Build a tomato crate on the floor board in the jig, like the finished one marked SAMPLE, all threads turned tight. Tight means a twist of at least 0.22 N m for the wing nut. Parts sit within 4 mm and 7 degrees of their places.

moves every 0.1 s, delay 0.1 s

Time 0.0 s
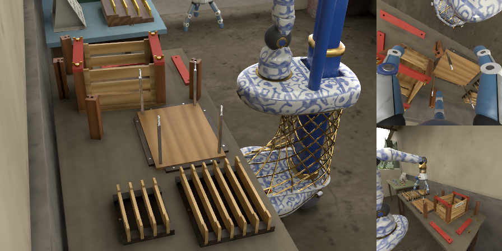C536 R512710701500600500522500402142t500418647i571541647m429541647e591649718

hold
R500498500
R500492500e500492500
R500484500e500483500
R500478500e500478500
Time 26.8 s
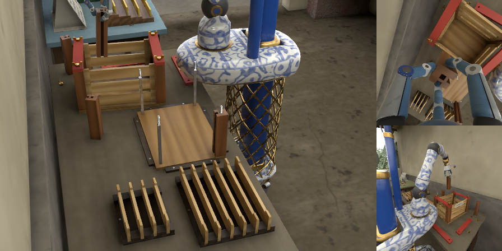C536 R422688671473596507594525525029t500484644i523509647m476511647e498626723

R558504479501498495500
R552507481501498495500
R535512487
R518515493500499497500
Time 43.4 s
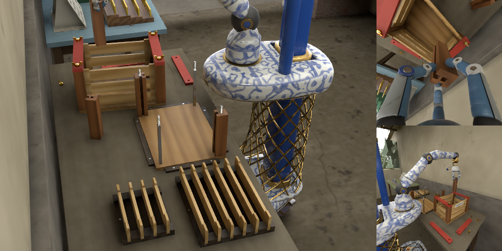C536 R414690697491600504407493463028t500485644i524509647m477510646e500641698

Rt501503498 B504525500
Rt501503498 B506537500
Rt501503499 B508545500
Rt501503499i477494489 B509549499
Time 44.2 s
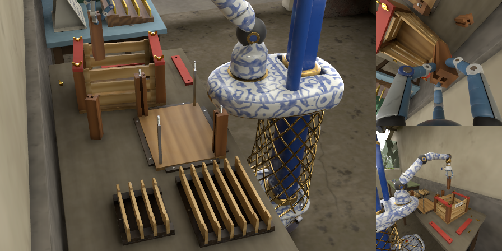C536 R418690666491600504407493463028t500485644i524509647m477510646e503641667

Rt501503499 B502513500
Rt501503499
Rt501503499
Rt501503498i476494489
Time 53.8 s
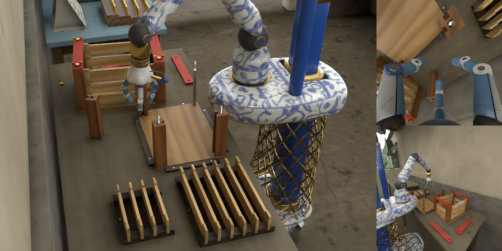C536 R457735601495600500421496439060t500462646i533519647m467519647e518634643

R451500537501475499500
R451500536501475499500
R451500536501475499500
R452501536501475499500
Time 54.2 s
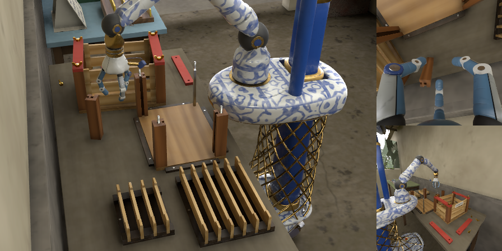C536 R435735616497600499449498414060t500462646i533519647m467519647e505641650

R455504534501476499500
R461508529501479499500
R474512519501487500500
R487514509500494501500
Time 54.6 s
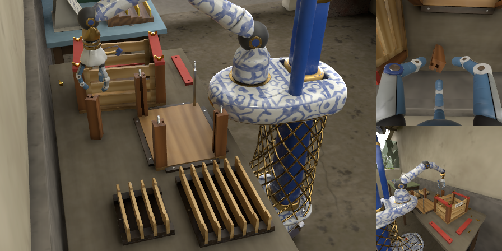C536 R416737631501600499482500402060t500462646i533519647m467519647e491655656

R496510503500498501500
hold
hold
hold
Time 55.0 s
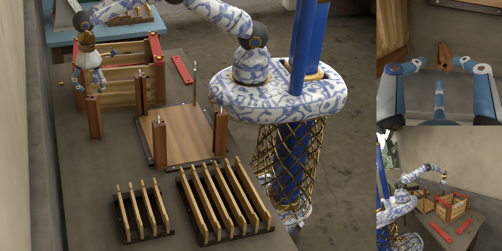C536 R413741634500600500487500401060t500462646i533519647m467519647e488659657

hold
R499507498
R498516497
R498523498
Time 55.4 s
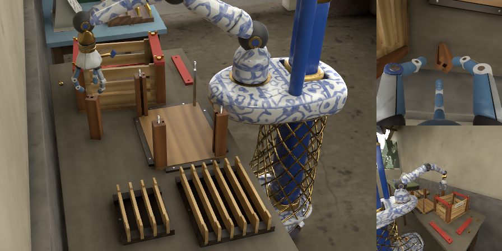C536 R413742633500600500487500401060t500462646i533519647m467519647e488659656

R499525500
R500521500
R500515500
R500508500
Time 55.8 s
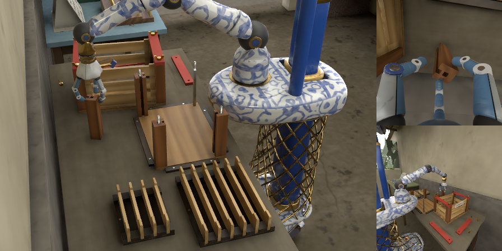C536 R412752633500600500487500401060t500462646i533519647m467519647e486663656

hold
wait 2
Rt500505500i495497500m505497500
Rt500511500i490494500m510494500
Rt500512500i489494500m511494500
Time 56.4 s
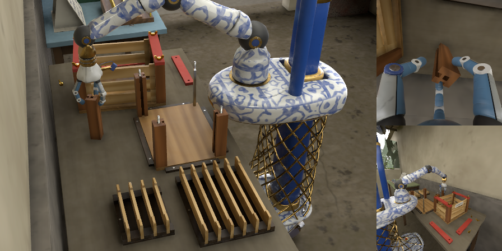C536 R412754633500600500487500401058t500463646i532518647m468519647e485664656

Rt500512500i489494500m511494500
Rt500512500i500500499m500501499
Rt500512500m499502499
Rt500502499i494498498m506498498
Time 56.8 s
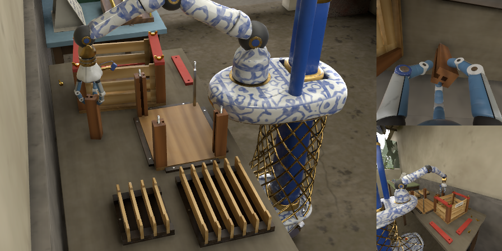C536 R412754632500600500487500401036t500479647i525513648m475513648e485664656

Rt500500498i488494497m512494497
Rt500503496i483491494m517490494
Rt500508495i479490491m521490491
hold
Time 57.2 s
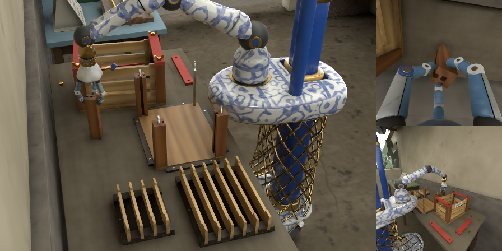C536 R412754632500600500487500401030t500483645i524510647m476511647e485664656

Rm519495492
Rt500506498
hold
Rm519497493
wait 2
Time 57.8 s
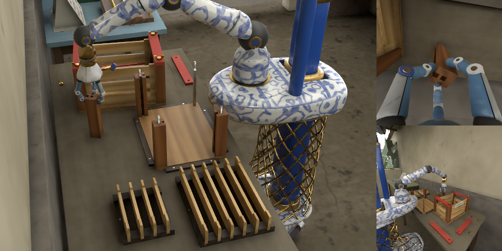C536 R412754633500600500487500401027t500485644i524510647m477508646e485664656

R501491500500503500500
R502481500500508500500
R504468501500518500500
R506457501500527500500m520497492
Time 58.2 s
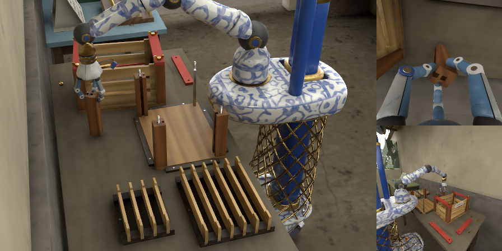C536 R412750633500600500482500402027t500485644i524510647m478509646e486662656

R507452501500533500500
R508452501499536500500
R507454502499538500500
R507455502500538500500
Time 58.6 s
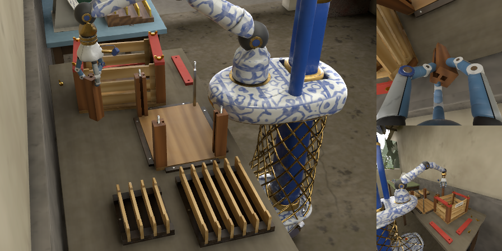C536 R415731633499600499439499421027t500486644i525510647m478509646e493653654

R507460502500537500500
R508467504500537500500t500504498i478493491m520498493
R510470506500537500500
R512472508500537500500
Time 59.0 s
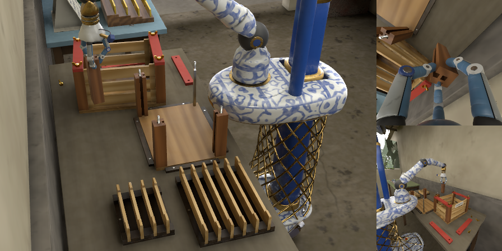C536 R418714634499600500406499466027t500486644i525510647m478510646e498647652

R515474511500537500500m519497492
R517477513500537500500
R520479516500538500500
R522480518500538500500i477493490
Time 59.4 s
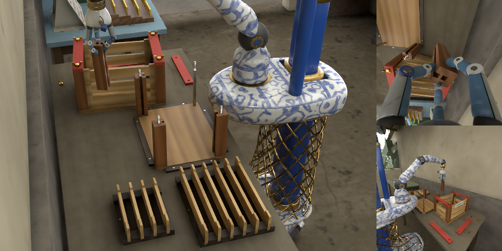C536 R424703639498600500402498521027t500486644i525510647m479510646e506640652

R524482521500537500500
R526484524500537500500t501503498
R528486526500537500500
R531487528500537500500t501503499
